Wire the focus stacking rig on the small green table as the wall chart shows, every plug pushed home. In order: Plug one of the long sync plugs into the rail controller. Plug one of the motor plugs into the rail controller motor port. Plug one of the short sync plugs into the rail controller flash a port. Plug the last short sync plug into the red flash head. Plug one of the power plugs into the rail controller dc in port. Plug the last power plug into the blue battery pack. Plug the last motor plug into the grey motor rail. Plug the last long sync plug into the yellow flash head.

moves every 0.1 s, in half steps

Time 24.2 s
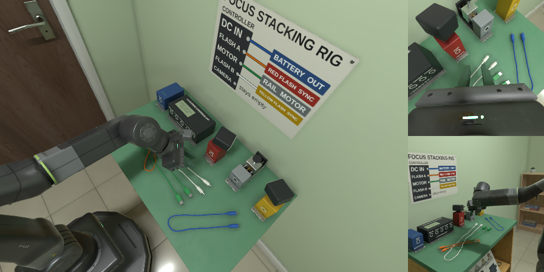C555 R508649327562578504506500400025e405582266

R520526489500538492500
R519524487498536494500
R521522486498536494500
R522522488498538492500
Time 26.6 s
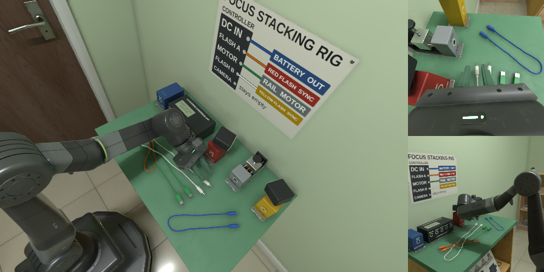C555 R520661320557570457440500420025e424588288

R508532492
R503536495500502500500
R501532498
R499528498
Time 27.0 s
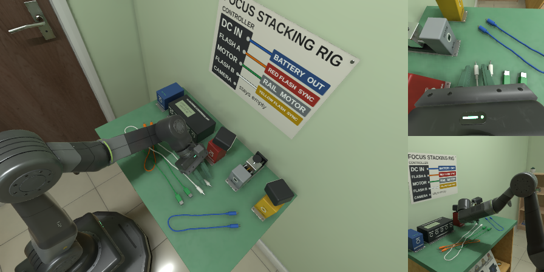C555 R521669319556570456439500421025e426589291

R499520498
R499512498
hold
hold
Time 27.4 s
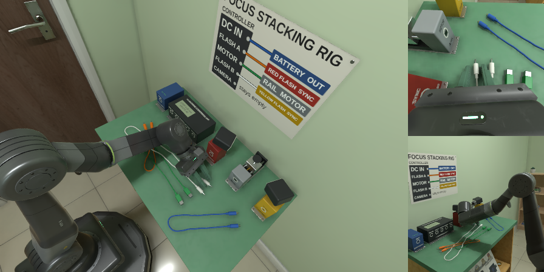C555 R521672319556570456439500421025e427589292

R498498501500500500475
hold
hold
hold
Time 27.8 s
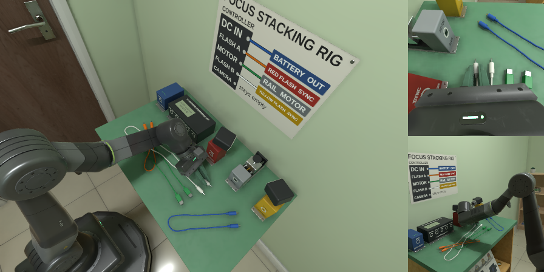C555 R521672319556570456439500421011e427589292

hold
hold
hold
hold
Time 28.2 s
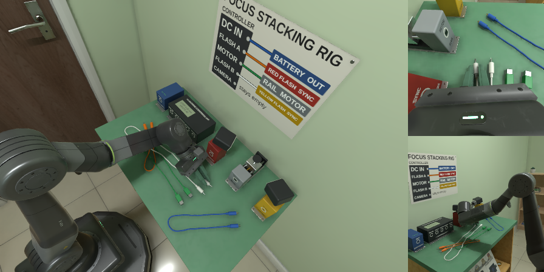C555 R521672319556570456439500421011e427589292

R498478501500498500500
R493458504500494500500
R484450517502484499500
R476454529500474500500
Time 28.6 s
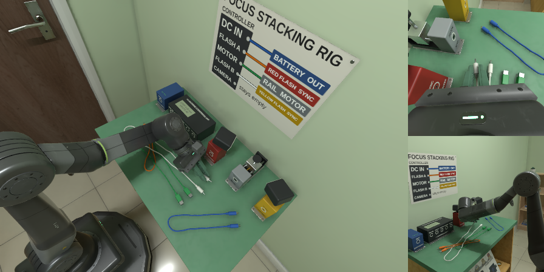C555 R519664322560570461445500416011e424588289

R470462537500468500500
R467472540500464500500
R465478542500464500500
R465482542500464500500
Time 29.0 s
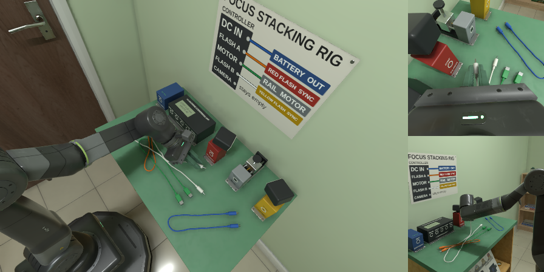C555 R512658330568570477469499405011e416585282

R466486544502464499500
R466488544502464499500
R466492544500464500500
R464494544500464500500
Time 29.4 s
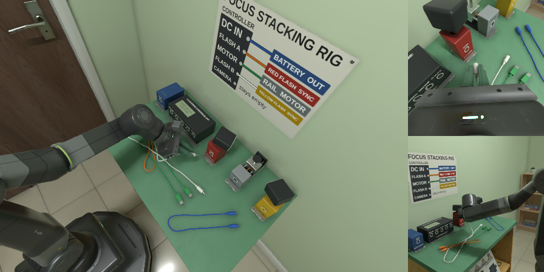C555 R506656339571570494492500400011e410584277

R464496546501464502500
R464496546501462502500
R466498546500462500500
R466500546500464500500
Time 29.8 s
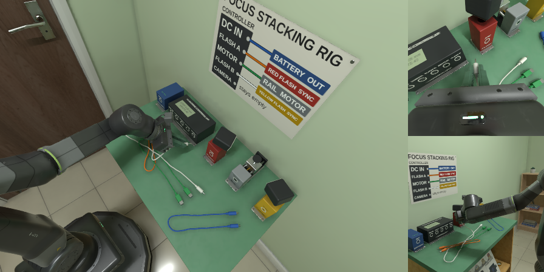C555 R498656350570570516523499403011e407583273

R467502548501464502500
R467506548502464501500
R467508548502464499500
R467510550500464500500
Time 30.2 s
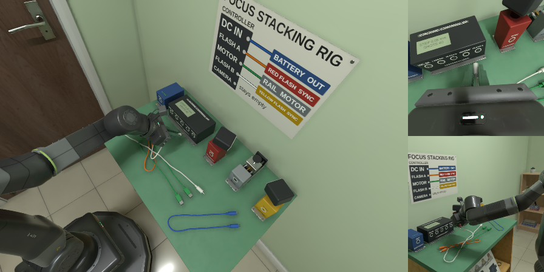C555 R491657361563570534548500412011e406583271

R471512547500468500500
R478514543500472500500
R487518538501478502500
R494518533501484502500
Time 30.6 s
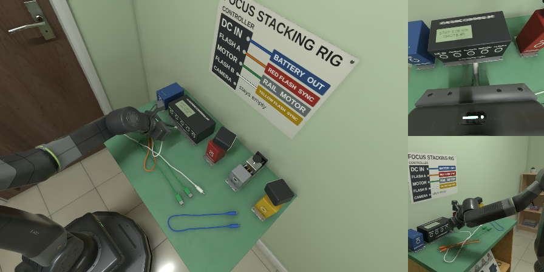C555 R487660369556570544562500422011e407583274

R500512523
R504508514
hold
hold
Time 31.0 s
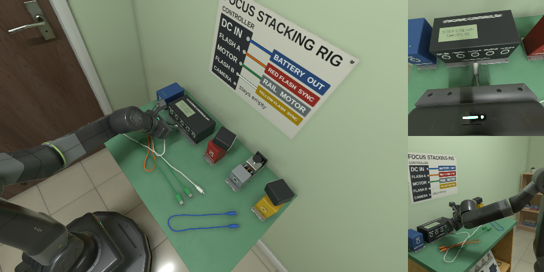C555 R487662373554570546565500424011e409583277

hold
hold
R505500503500498500500
R508498508
R510498508
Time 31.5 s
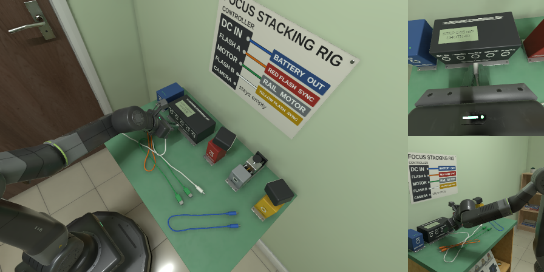C555 R488662374554570547566500425011e409584278

R510500508
R510500508
R511498510
R514498513
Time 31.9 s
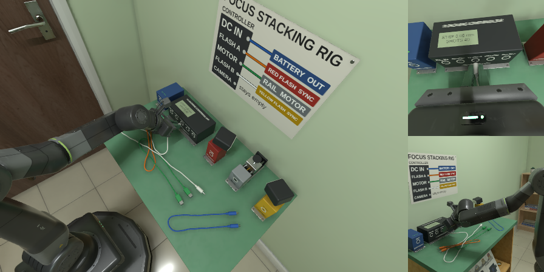C555 R490662375553571546566500424011e410584280

R516500514
R516500512
R516500512
hold
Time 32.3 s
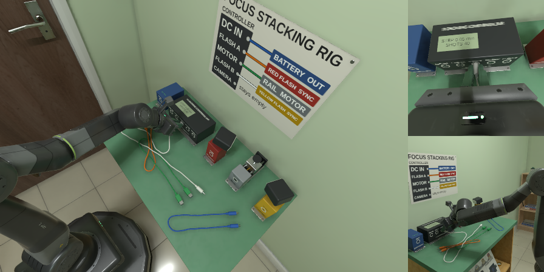C555 R492662377553571546566500424011e412585282

hold
hold
R503498503
R500500500
R498498499
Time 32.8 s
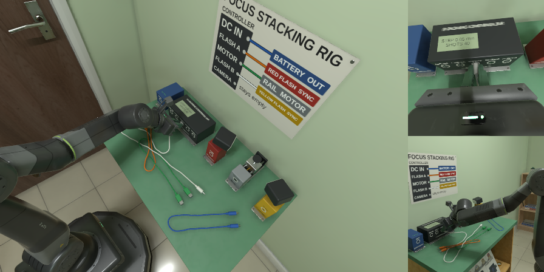C555 R492662377553571546565500424011e411584282

R497498497
hold
hold
R498498499500500500515
hold
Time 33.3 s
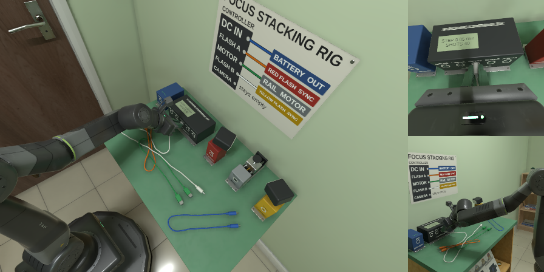C555 R492662377554570546565500424011e411584282

hold
hold
hold
R499500498
R496490493
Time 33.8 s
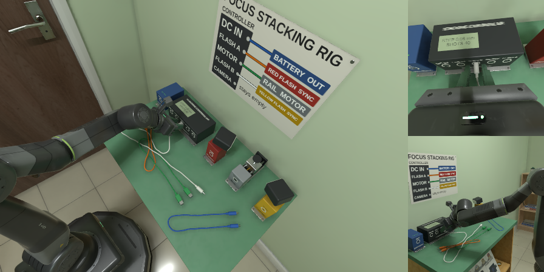C555 R492662377554570546566500424026e411584282

R488474487
R485464475500508500500
R490468461500520500500
R498476453500530500496
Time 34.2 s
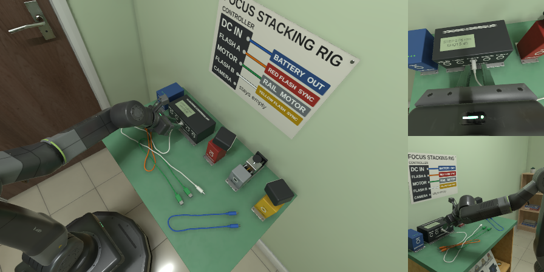C555 R489657373556570544562500422026e408583276

R503484450500536500500
R508490450500538500500
R510494450500538500500
R510496450500538500500
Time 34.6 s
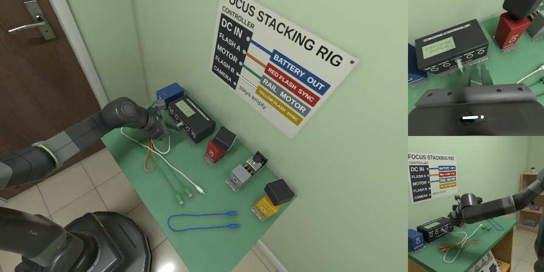C555 R490654362565570528540500408022e406583273

R512498449500538500500
R512498449500536500500
R511500448498536501500
R511500448498538501500
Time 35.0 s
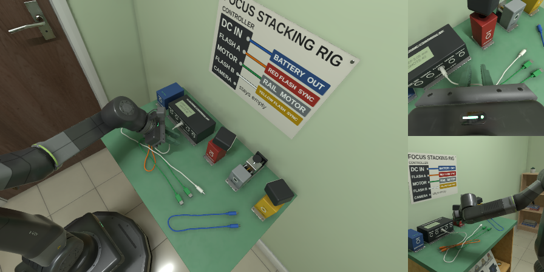C555 R493654350570571507510500401022e406583273

R512500449500538500500
R514502449500538500500
R513502447500538500500
R513504447500538500500
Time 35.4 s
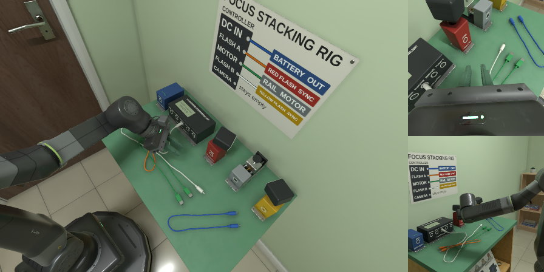C555 R496654340570571490485500401022e408583275

R511504448500536500500
R514504449498536501500
R513504447498538501500
R513508447500538500500
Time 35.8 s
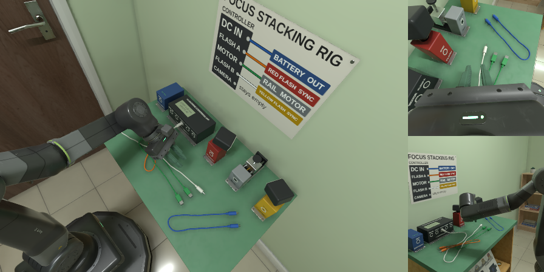C555 R499655328563571469456500410022e410584278

R513510447500538500500
R512510449500536500500
R511510454500532500500
R508512461500526500500
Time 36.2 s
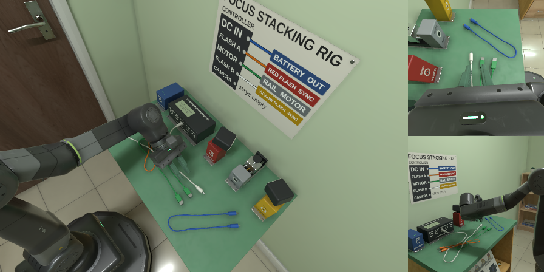C555 R501657317553571454434500425022e414584280

R507512469500520500500
R504510476500512500500
R502510485500506500500
R502508491
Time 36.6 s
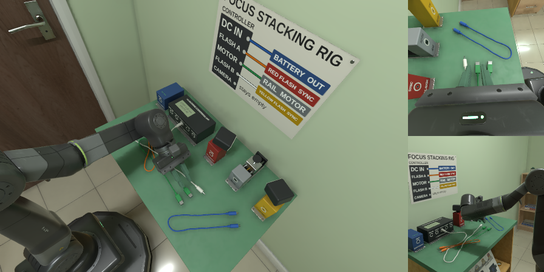C555 R503660312548572449427500432022e415585282

R501504496
hold
hold
R503510495500504500500
R506522490500506500500
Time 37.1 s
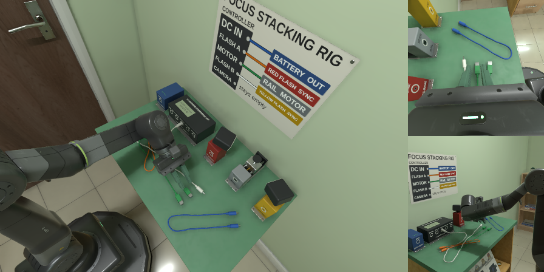C555 R503661311547572449426500432022e416585282

R504532491500506500500
R502534493500506500500
R501534496
R499530498
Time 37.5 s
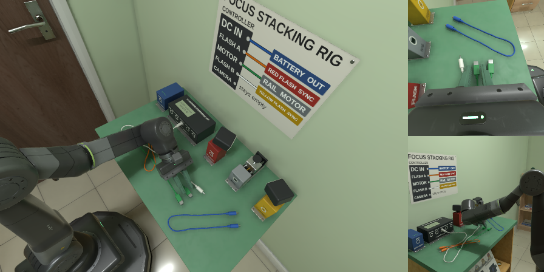C555 R504669310545571446423500436022e419586285

R500520500
R500510500
R499504498
hold
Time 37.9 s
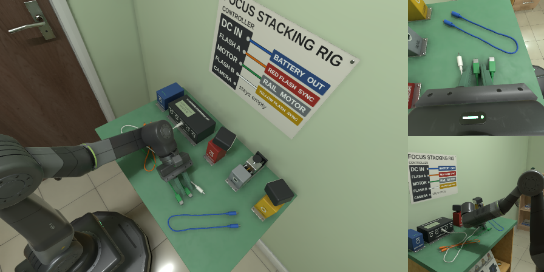C555 R504672310545571446423500436022e420586286

hold
R498500501500500500478
hold
hold
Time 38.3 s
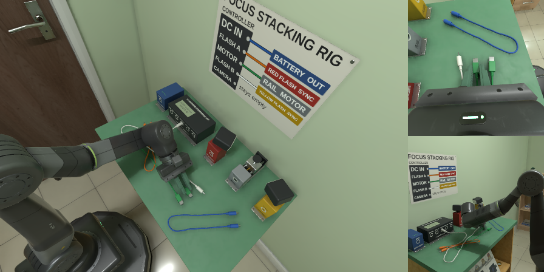C555 R504672310545571446423500436014e420586286

hold
R499498498
hold
hold
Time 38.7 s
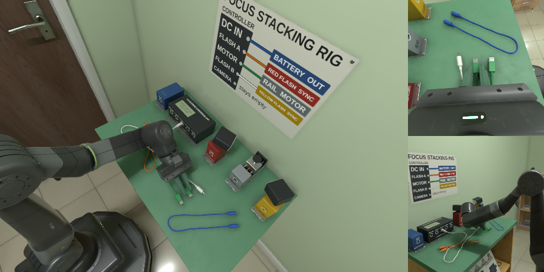C555 R504672310545572446423500436014e420586286

hold
R499478502500496500500
R498456507500492500500
R494450516500482500500
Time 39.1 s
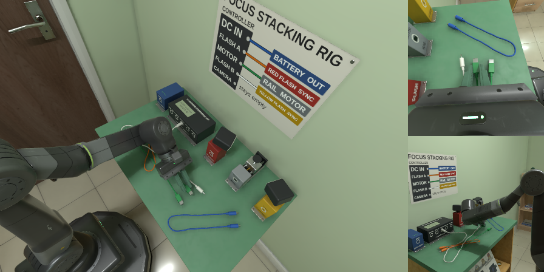C555 R504666311547572448426500433014e418586284

R491458527500472500500
R489466536500466500500
R489474538500462500500
R487478538500462500500
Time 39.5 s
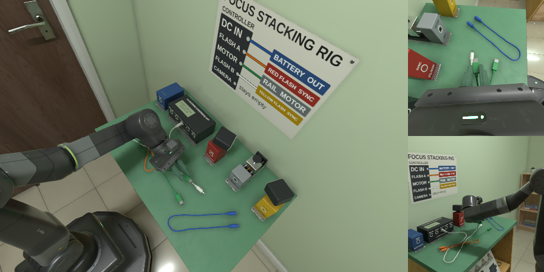C555 R501659319559571462446499416014e412584278

R487482538500462500500
R488486540502462499500
R488490542502462499500
R488492542500462500500
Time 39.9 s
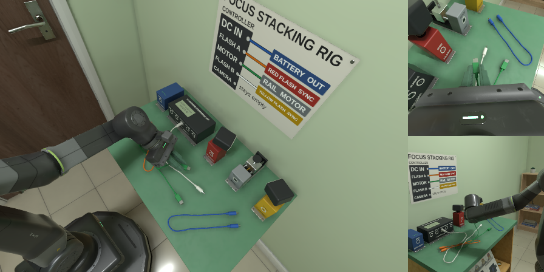C555 R499657326566571477468500405014e408583273

R488492542500462500500
R488494542500462500500
R488496542500462500500
R488498542500462500500
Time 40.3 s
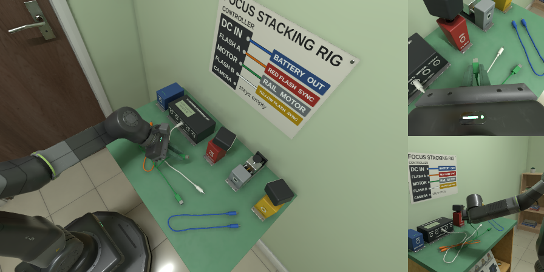C555 R496656337570571499499499400014e405583269

R489498544502462501500
R489500544502462501500
R489502544500462500500
R489504544500462500500
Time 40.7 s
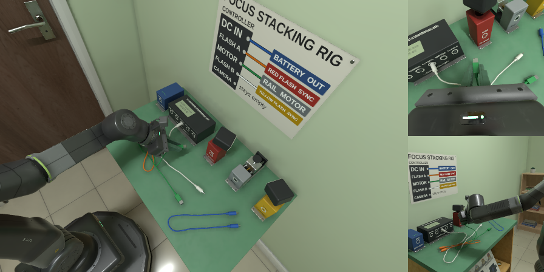C555 R494656347568571519527499404014e404582267

R489506546500462500500
R489508546502462499500
R491510546502462499500
R495512543500466500500
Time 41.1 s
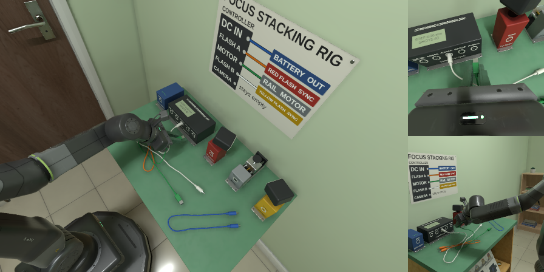C555 R492658355561571535550500413014e405583268

R496514540500470500500
R499516537501478502500
R504516532501484502500
R506514523
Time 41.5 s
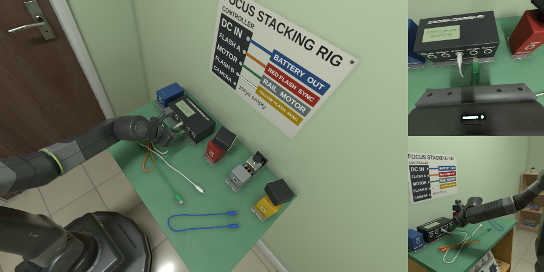C555 R492661364554571545564500424014e407583273

R505508513
R503502505
hold
hold
hold
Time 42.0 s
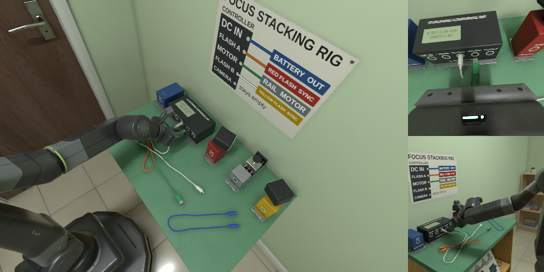C555 R493662365553571546565500424014e409583275

R505500503
R510500506501498498500
R510500508
R508498508500500500500
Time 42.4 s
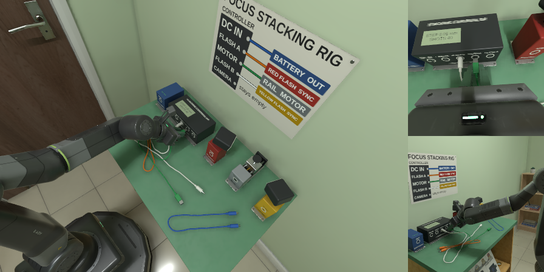C555 R495662367553571546566500425014e410583276

R510498508
R513498509
R513500511
R516500514
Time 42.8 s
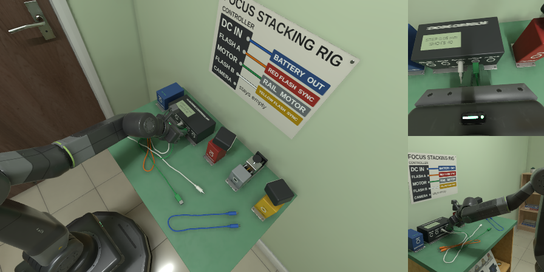C555 R497662369553571546566500424014e411584278

R516500514
R519500516
hold
hold
hold
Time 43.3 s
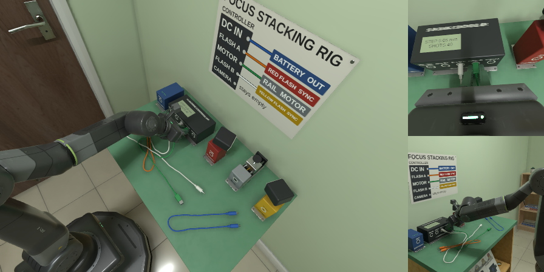C555 R498662369553572545566500425014e412584280

R505500505
R499500498
R497500497
hold
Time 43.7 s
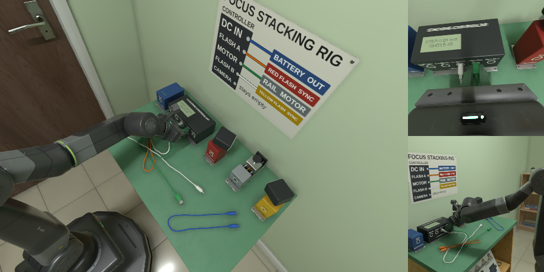C555 R498662369553571546566500425014e412584279

hold
R497500497500500500514
hold
hold
hold
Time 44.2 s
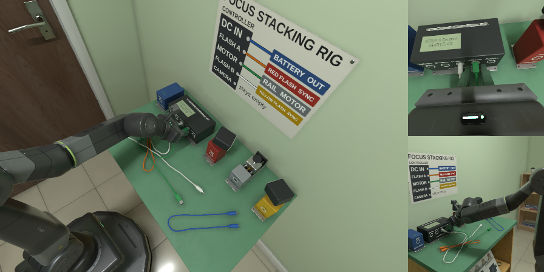C555 R498663369553571546566500425028e411584279

hold
R500498500
R497490497
R489474488
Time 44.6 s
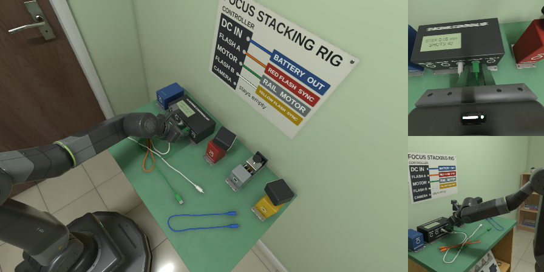C555 R497662369553571546566500425028e411584278

R474462488500492500500
R463464493500480500500
R456472499500472500497
R456482505500468500500
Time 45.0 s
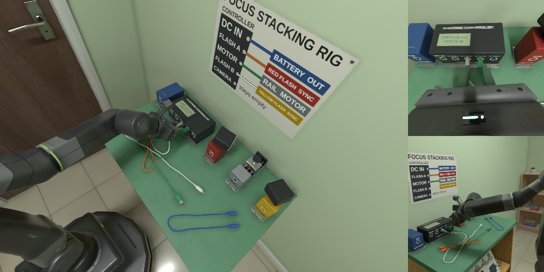C555 R490655367548571553574500433028e406583271

R455492512500466500500
R456496513500466500500
R456500515500466500500
R456500515500464500500
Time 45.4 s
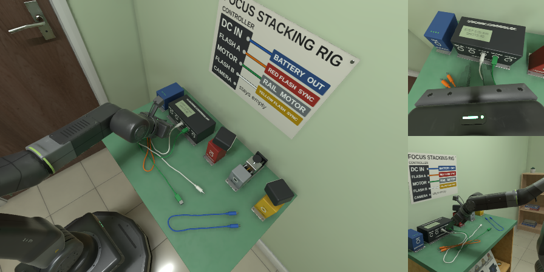C555 R481654370533570563589499454025e404582267

R456502515501464502500
R456504515501466502500
R456508515500466500500
R456510515500464500500
